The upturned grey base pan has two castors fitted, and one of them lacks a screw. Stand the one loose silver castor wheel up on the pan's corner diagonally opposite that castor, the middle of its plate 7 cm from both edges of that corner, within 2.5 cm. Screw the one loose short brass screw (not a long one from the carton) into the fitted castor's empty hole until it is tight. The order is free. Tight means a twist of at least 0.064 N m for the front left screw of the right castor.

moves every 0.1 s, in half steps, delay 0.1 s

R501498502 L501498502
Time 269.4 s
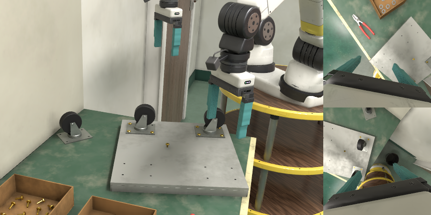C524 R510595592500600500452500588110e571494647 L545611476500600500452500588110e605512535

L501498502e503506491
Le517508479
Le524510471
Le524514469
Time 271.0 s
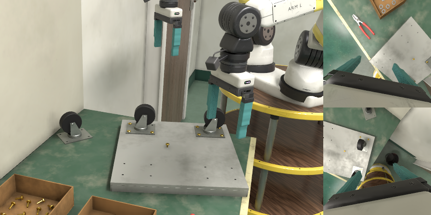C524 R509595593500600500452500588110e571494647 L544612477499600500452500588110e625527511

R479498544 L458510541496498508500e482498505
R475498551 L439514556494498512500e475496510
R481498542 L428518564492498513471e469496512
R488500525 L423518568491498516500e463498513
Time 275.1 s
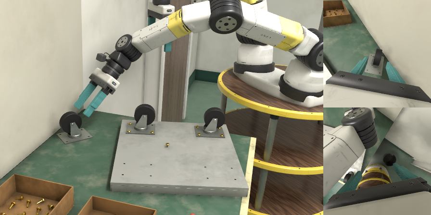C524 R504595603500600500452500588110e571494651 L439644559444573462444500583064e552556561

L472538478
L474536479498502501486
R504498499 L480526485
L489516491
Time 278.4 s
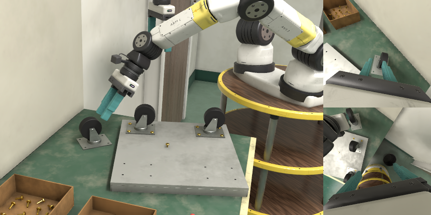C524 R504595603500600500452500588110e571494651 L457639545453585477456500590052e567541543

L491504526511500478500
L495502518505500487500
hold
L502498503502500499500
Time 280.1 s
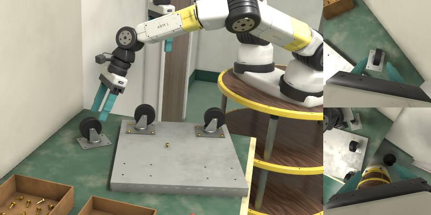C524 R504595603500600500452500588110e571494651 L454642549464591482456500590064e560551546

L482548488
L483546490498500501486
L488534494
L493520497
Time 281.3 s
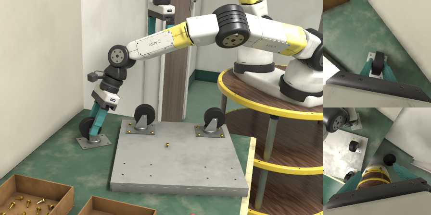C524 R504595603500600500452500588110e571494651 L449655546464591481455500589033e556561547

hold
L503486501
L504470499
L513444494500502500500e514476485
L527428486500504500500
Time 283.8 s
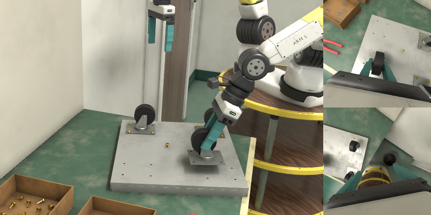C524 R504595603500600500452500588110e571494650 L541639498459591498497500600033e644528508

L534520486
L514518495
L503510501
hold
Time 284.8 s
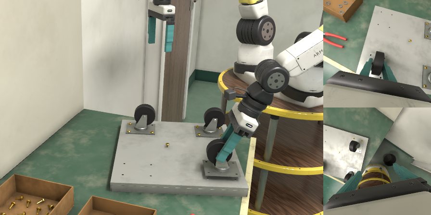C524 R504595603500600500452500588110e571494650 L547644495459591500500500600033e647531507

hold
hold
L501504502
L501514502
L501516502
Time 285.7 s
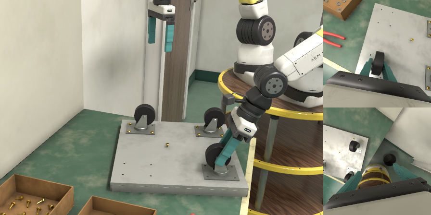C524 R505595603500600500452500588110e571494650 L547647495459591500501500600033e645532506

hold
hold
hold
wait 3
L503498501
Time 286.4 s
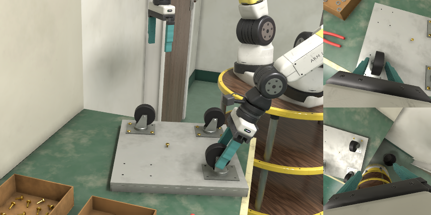C524 R504595603500600500452500588110e571494650 L547648495459591500500500600056e645533506

hold
hold
hold
R503508491500494500460 L507488503
R505518475500488500460 L511472502
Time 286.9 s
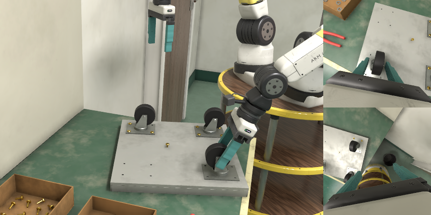C524 R505596602500600500451500587110e571494650 L548647495459591500500500600056e646532506

R507532454498478501460 L523450501
R510546437498470501500 L533434499e551478521
R511556424498464501460 L542424490e564482522
R512560419498460504460 L550424478
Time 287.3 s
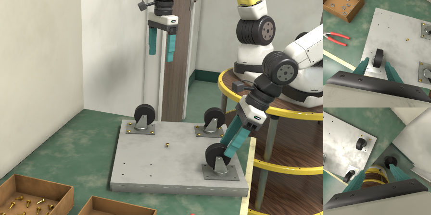C524 R506605588500600500434500575070e565497642 L554634494459591500500500600056e656527511

R513560416497460502460 L557430466
R513560416498460501500 L560438456
R511560417498460501500 L561444451
R513560416497460502500 L561446448
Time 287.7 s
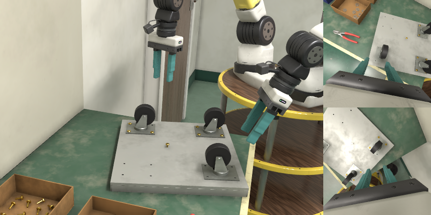C524 R509619569499600499414500551030e557505629 L567620485459591500500500600056e671525516

R512560419497462502500 L556450454e545512508
R511560417496462501500 L547458463
R511560417496460501500 L532472476
R512560419497460502500 L518482488
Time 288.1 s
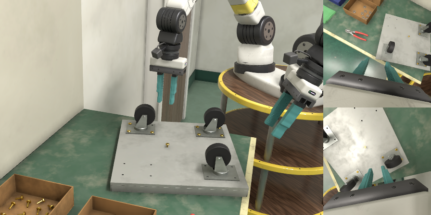C524 R511631553500600497404500527030e551512619 L577612476459591500500500600056e678526519

R511560422497462502500 L508490494
R512558426497466499500 L504496499
R509550445497472499500
R506542467498480501500
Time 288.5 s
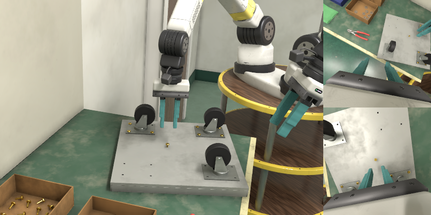C524 R514644536501600496400501500030e545526606 L578610475459591500500500600056e680527519

R504528485498490501500
R502516496498496501500
R500506500
hold
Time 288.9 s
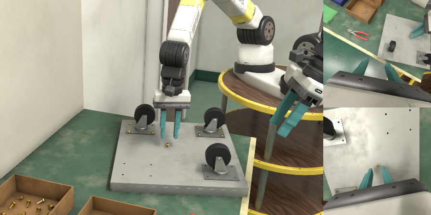C524 R514650532500600496400500492030e544532602 L578610475459591500500500600056e680527519

hold
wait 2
R501498504
R499498506
R499498506
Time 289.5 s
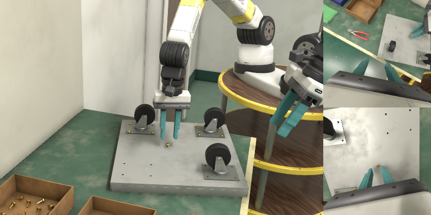C524 R514650532500600495400500492030e544531602 L578610475459591500500500600056e680527519

hold
R501498504
hold
R499498503499500498492
R499504503
R498510501
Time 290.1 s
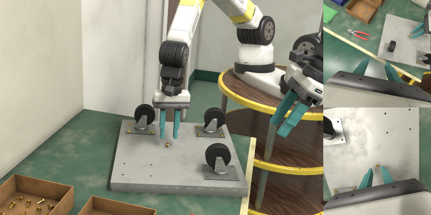C524 R514650533501600495400500492030e543531603 L578610475459591500500500600056e680527519

R498516501
R498520501
R499516503
R499510503
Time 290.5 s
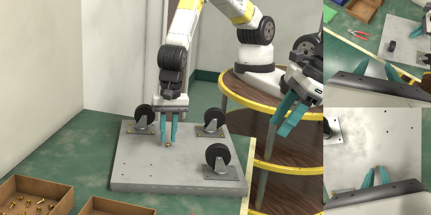C524 R513654533501600495400501492022e542534601 L578610475459591500500500600056e680527519

R499504503
hold
R501498502498500501478
hold
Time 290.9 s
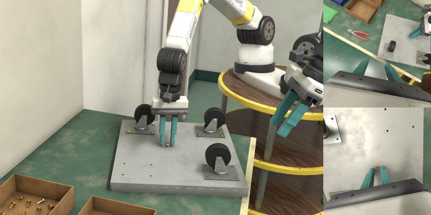C524 R513655533501600495400500492022e542534601 L578610475459591500500500600056e680527519

hold
R501500504
hold
hold
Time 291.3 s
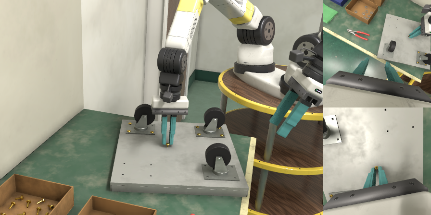C524 R513655533500600494400500492011e542534601 L578610475459591500500500600056e680527519

hold
R501500502
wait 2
R501488504
R502476513
R504470538
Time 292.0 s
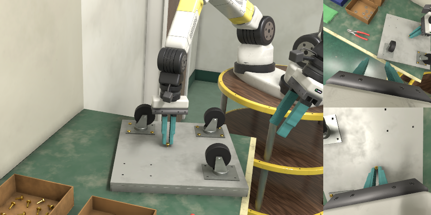C524 R513654533501600495400500492011e542534602 L578610475459591500500500600056e679527519

R505474567
R504482587
R507490598
R506494600
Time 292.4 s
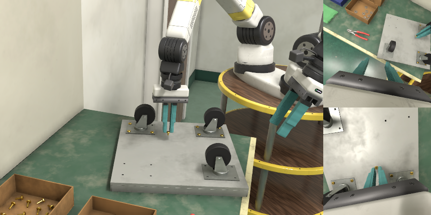C524 R514649548500600494400500492011e543522614 L578610475459591500500500600056e680527519

R503496600
R495498595
R487498584
R475498556
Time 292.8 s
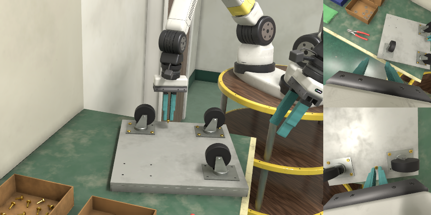C524 R513649569500600494400500492011e543516626 L578610475459591500500500600056e680527519

R466498528
R466500507
R467502494
R468508488501500502500
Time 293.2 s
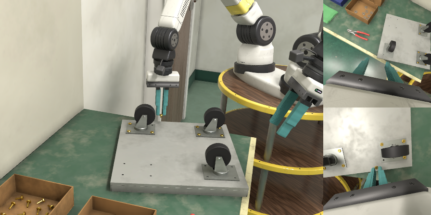C524 R506649573501600494400500492011e540518628 L578610475459591500500500600056e680527519

R471516486
R482516488
R494512495
hold
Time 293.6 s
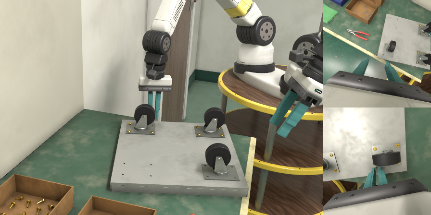C524 R501652570500600495400500492011e537522626 L578610475459591500500500600056e680527519

hold
hold
R501504502
R498508501
hold
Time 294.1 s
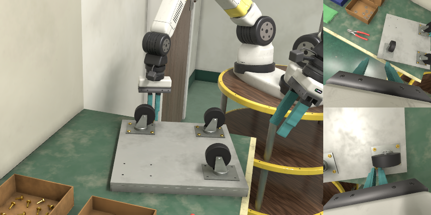C524 R501653570500600495400500492011e536523625 L578610475459591500500500600056e680527519

hold
hold
R501500502
R500502500
R498504501
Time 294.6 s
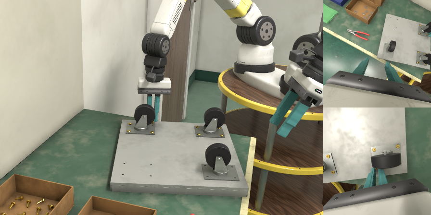C524 R501654570500600495400500492011e536523625 L578610475459591500500500600056e680527519

R499506503
R499506503
R501506502
R502504503
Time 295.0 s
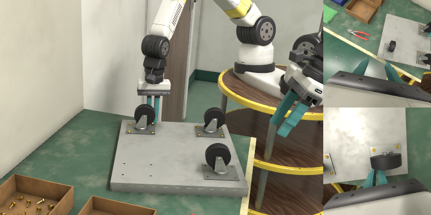C524 R500655570500600495400500492011e536524624 L578610475459591500500500600056e680527519

R502504503
R501498502
hold
hold
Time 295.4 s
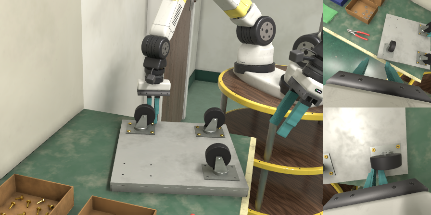C524 R500655570500600495400500492011e536524624 L578610475459591500500500600056e679527519

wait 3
R501502502
hold
R501504502
hold
hold
R504504502
hold
R503504505
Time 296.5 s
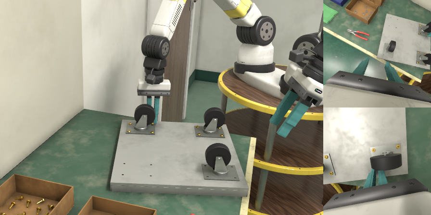C524 R501655570500600495400499492011e536524624 L578610475459591500500500600056e679527519

hold
R502504506
R499504506
hold
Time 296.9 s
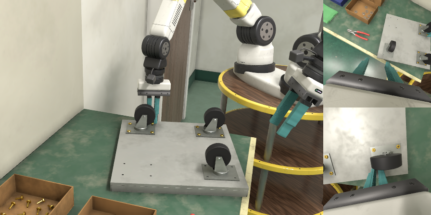C524 R501655570500600494400500492011e536524625 L578610475459591500500500600056e680527519

R499504503
hold
R500504500
R502504499
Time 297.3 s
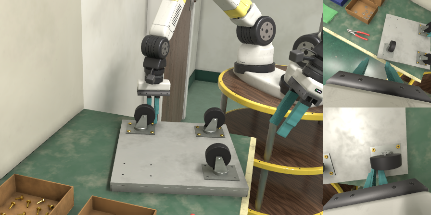C524 R500655570500600495400500492011e535524624 L578610475459591500500500600056e679527519

R503504501
R504504502
R505504504
hold
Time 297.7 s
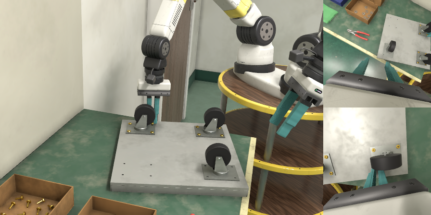C524 R501655570500600495400499492011e536524624 L578610475459591500500500600056e679527519

R503504505
R501506504
hold
hold
hold
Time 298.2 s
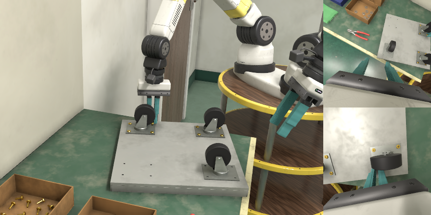C524 R501655570500600495400500492011e536524625 L578610475459591500500500600056e679527519

R502508503
R501508504
R501506504
R503506505
R502506503
hold
R501504502
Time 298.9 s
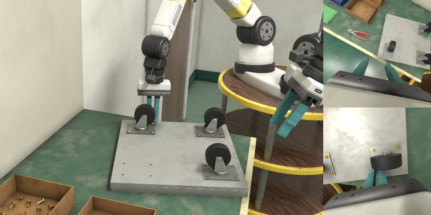C524 R501655570500600495400500492011e536524624 L578610475459591500500500600056e679527519

R499506503
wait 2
R499504506
hold
R500506507
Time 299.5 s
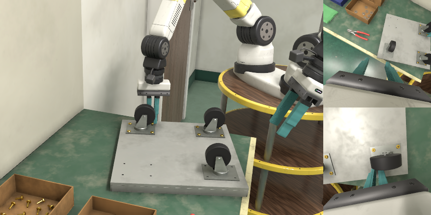C524 R500655570500600495400500492011e535524625 L578610475459591500500500600056e679527519

R503506508
hold
R505504507
R505506507
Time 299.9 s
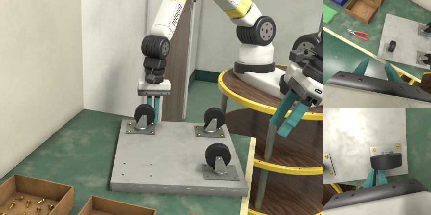C524 R501655570500600494400499492011e536524625 L578610475459591500500500600056e679527519

R505506504
hold
R502502503
R502504503
hold
R502506503
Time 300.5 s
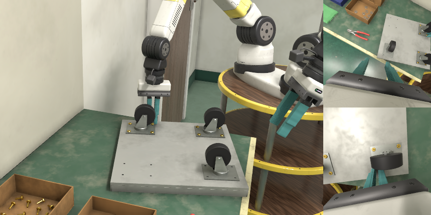C524 R501656570500600495400500492011e535524624 L578610475459591500500500600056e680527519

R501508502
hold
R501506502
R502506503
hold
R501504502
R502504503
hold
R503506501
R502506499
